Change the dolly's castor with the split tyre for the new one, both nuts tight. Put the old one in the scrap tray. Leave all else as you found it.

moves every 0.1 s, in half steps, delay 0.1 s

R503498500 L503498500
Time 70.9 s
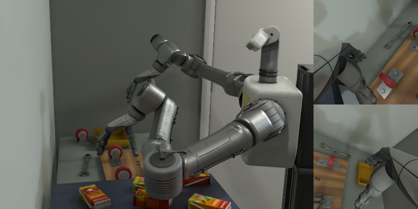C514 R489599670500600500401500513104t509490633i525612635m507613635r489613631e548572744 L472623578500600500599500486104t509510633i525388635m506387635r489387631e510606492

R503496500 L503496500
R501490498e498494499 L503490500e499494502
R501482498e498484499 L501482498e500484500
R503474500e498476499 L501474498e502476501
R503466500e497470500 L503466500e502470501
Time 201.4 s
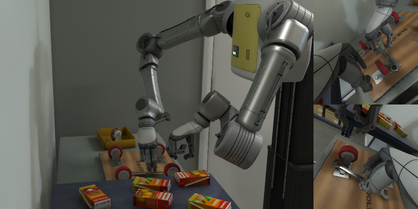C514 R501648605510599495495495400023t515531634i526570635m506570635r489543571e496545701 L526632585500600501600500506010t517468622i518431624m507453580r489456571e558587499

L501498498
R501500498
R500504497
R500506497501498498500
R500512497
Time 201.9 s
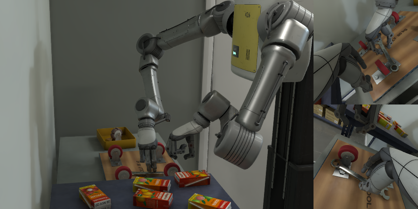C514 R501648605510599495495495400024t515530634i525571635m506571636r489543572e496545700 L526631585500600501600500506010t517468622i518431624m507453580r489456571e558587499

R499516494
R501516496502500501500
R501514498
R503510500
R503506500
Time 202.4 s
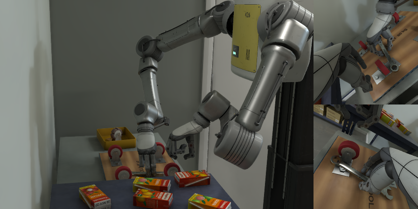C514 R500653604510599496496497400024t515530634i525571635m506571636r489543572e496548698 L525631585500600501600500506010t517468622i518431624m507453580r489456571e558587499

hold
hold
Rt501504500i500497500m500496500
Rt501505500i500495500m500495500
hold
Rt501505500i500495500m500494499
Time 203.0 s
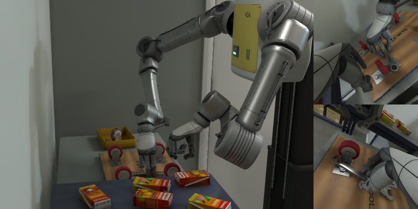C514 R500653604510599496496496400018t516534634i525567635m507569636r489543572e496548698 L526632585500600501600500506010t517468622i518431624m507453580r489456571e558587499

Rt501504500i500495500m500494499
Rt500499500i500499500m500494500
Rt500502499i500498499m500499499
Rt501513496i499493497m500495497r500500498
Rt503525491i498488496m499490495r500500497
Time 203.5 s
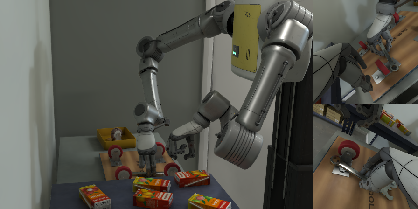C514 R500653604510599496496496400014t516535634i526565635m507566635r489543571e496548698 L526631585500600501600500506010t517468622i518431624m507453580r489456571e558587499

Rt504531488i497485495m499486494r500500497
Rt503530488m499487494r500500497
Rt503529488r500500497
Rt503529488i498485494r500500497
Rt503529488r500500497
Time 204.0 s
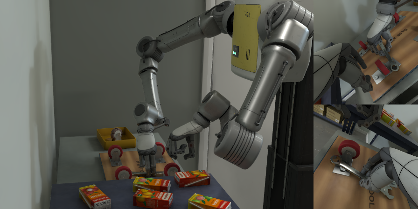C514 R500653604510599496496496400012t516537634i525565636m506565635r489544567e496548698 L526631585500600501600500506010t517468622i518431624m507453580r489456571e558587499

Rt503528488r500501497
R503498500t503529488r500501497
R503494500t503529488r500501497
R503482503t503528488
R503468505t503529488r500501498
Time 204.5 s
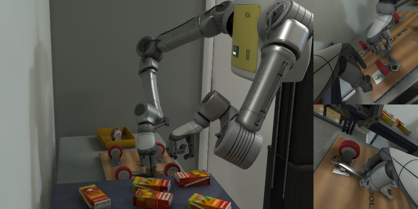C514 R500651605510599496496496400012t516537634i526564635m506565635r489545562e496547698 L525632585500600501600500506010t517468622i518431624m507453580r489456571e558587499

R510452516500496500500t503529488 L499500504500504500500
R517438532500492500500t502528488r500501499 L495500512500508500500
R524432553500490500500t502528488r500501499 L486504530500520500500
R531432572500488500500t502528488 L474510554500534500500e446478518
R538438586500484500500t502528488 L462516575500548500500t500503500i500497500e429466527
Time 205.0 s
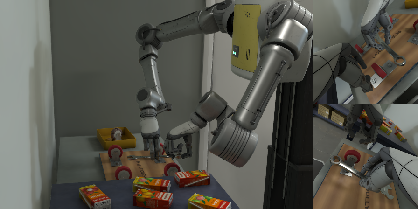C514 R505636616510599497503496400012t516537634i526565635m506565635r489546560e496531709 L522633592500600500600500491010t517468622i518431624m507453580r489456571e552585501

R539448594500482500500t502528488 L452520590500558500500t499507500i499493500e421460536
R542458597501482498500t502528488 L448528594502562501500t499510500i499490500e420456543
R546466601503480500500t502528488 L448534594502564501500t498511500i498489500e424456548
R545476602503480500500t502528488 L453538585503558500500t498511503i499489503e437462551
R547488604501480498500t502528488 L463542570503548500500t498511507i500489507e454472550
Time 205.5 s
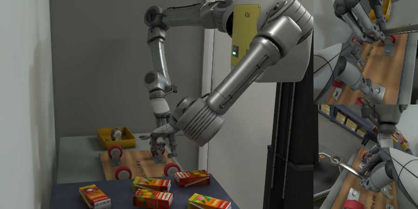C514 R515626640509600498518497402012t516537634i526565635m506565635r489546560e504515722 L509641615500600499583500444026t515479622i516419624m507453580r489456571e535576511

R547502604500480500500t502528488 L475540549503532500500t497512510i500489510e472484540
R546518601502480501500t502528488e551490542 L486528527504518501500t498510507
R543538593503482500500t502528488e546516535 L495516509503508500500t499504503
R536560582503486500500t502528488 Lt500501501
R529572563501488498500t502528488 L500500497502500501500
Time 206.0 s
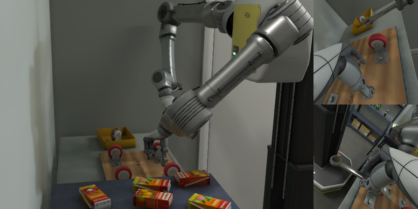C514 R527633669508600500536497407012t516537634i526565635m506565635r489546560e520512736 L504649624500600500569500428046t512492633i516406635m507453580r489456571e528573521

R519574539501492498500t502528488
R512562520t502528488
R506540508502498501500t502528488
R503520503t502528488
Rt502528488 L504498498
